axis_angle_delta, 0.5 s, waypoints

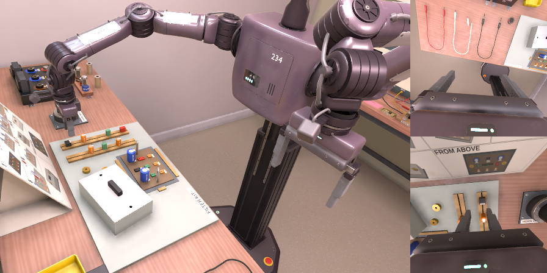R 575 -441 99, -1 0 -100, -10 -99 0, 36. L 433 340 429, 0 0 -100, 0 -100 0, 110. Base. Camera 870 486 789, -59 -55 -59, -74 65 14

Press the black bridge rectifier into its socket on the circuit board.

right position: 1.0 -1.4 -3.1; rotation: -0.69 -0.68 -0.26 0.4
left position: 0.0 0.0 0.0
base: 0.0 0.0 0.0
